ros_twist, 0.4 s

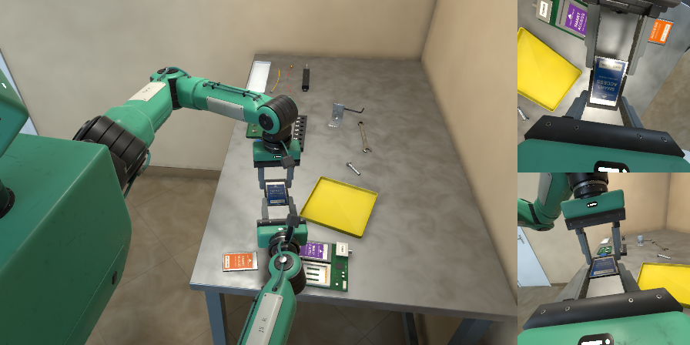R 373 418 117, -27 96 -2, 96 27 0, 53. L 355 481 123, 0 0 -100, -96 -27 0, 59. Camera 484 -271 828, -17 73 -66, 98 22 -1

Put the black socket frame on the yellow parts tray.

right_twist: {linear: {x: 0.003, y: -0.009, z: 0.002}, angular: {x: 0.00, y: 0.00, z: 0.00}}
right_gripper: {position: 0.043}
left_twist: {linear: {x: 0.000, y: 0.000, z: 0.000}, angular: {x: 0.00, y: 0.00, z: 0.00}}
left_gripper: {position: 0.049}
